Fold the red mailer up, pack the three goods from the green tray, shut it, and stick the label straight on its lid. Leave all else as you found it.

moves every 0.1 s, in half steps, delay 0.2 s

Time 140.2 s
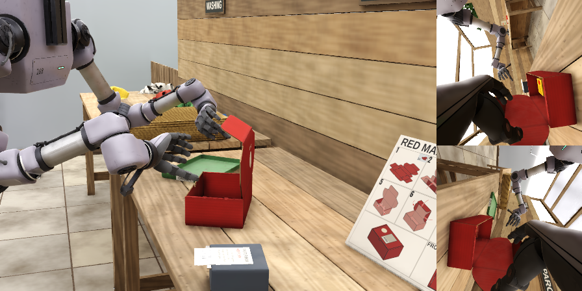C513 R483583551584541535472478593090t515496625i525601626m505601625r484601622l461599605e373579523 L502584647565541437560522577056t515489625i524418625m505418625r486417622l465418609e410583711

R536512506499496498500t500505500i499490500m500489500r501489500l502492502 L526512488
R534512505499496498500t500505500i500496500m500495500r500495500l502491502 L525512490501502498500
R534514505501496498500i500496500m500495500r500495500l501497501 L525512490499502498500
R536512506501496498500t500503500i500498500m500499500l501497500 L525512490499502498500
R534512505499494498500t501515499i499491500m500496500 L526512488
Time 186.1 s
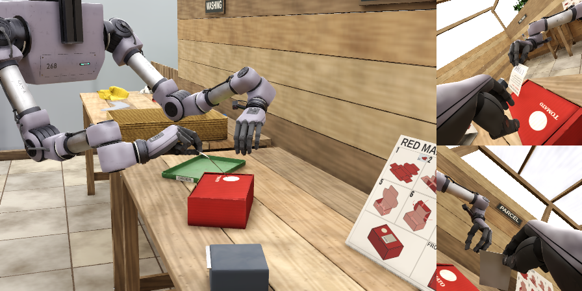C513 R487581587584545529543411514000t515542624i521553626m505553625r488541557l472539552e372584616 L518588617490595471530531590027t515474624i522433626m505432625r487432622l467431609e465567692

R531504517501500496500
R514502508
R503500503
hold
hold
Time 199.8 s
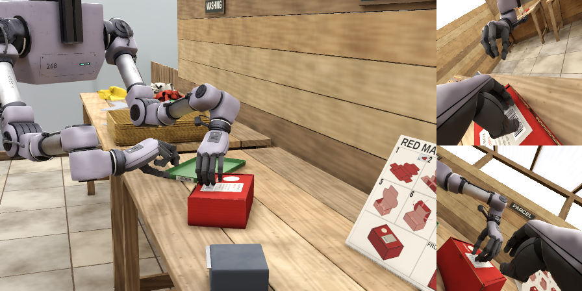C513 R469588566567561541552421533020t515529624i522564625m505564625r489540566l473538559e367576591 L492604595499600497531503595027t515474624i522432625m505432625r487432622l467431609e441570666

Rt500495500i500505500m500505500 L499484502t500505500i500495500m500495500r500495500l499495500
Rt500492500i501508500m500508500 L501466504t500508500i501492500m500492500r499492500l498492500
Rt500490500i501510500m500510500 L502444517t500510500i501490500m500490500r499490500l498490500
Rt500489500i501511500m500511500 L506426533t500511500i501489500m500489500r499489500l498492500
Rt500489500i501511500m500511500 L507422550t500510500i501491500m500491500r499491500l498492500
Rt500490500i501509500m500509500 L509424558t500506500l499496500
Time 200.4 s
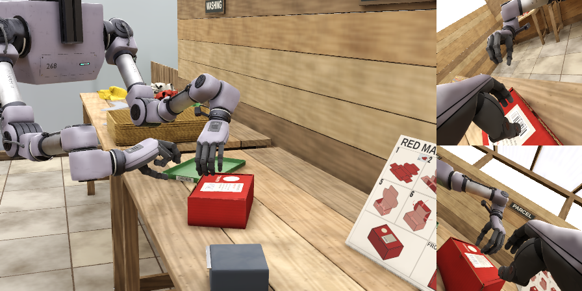C513 R469588566567561541552421533038t515521625i523574625m505574625r489540566l473538559e367576591 L492595598499600496531504595045t515483624i523423626m505423625r487423622l465422609e441569666

Rt500494500 L509442552l499497500
L506460537
L503482518
L500494506
hold
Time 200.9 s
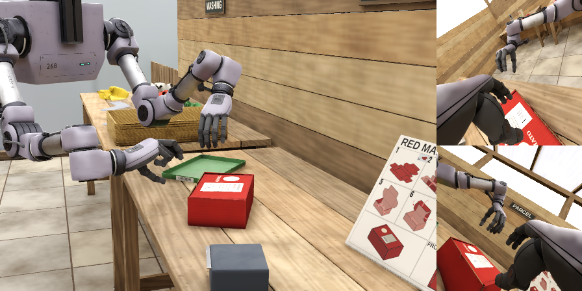C513 R469588566567561541552421533060t515510625i524584625m505584625r489540566l473538559e367576591 L494580610499600496531504595060t515491624i524416626m505416625r486416622l464415609e446570671

hold
hold
hold
hold
hold
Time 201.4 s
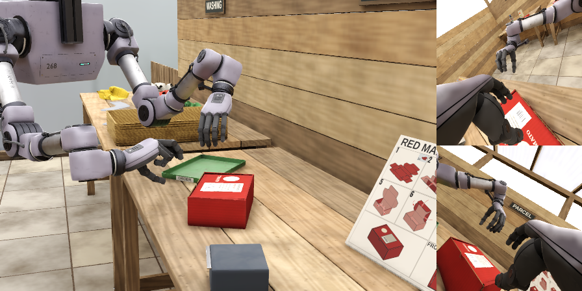C513 R469588566567561541552421533060t515510625i524584625m505584625r489540566l473538559e367576591 L494579610499600497531504595060t515491624i524416626m505416625r486416622l464415609e446570671

hold
hold
hold
hold
hold
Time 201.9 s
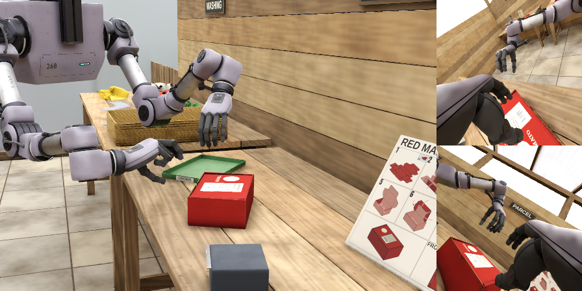C513 R469588566567561541552421533060t515510625i524584625m505584625r489540566l473538559e367576591 L494579610499600497531503595060t515491624i524416626m505416625r486416622l464415609e446570671

done
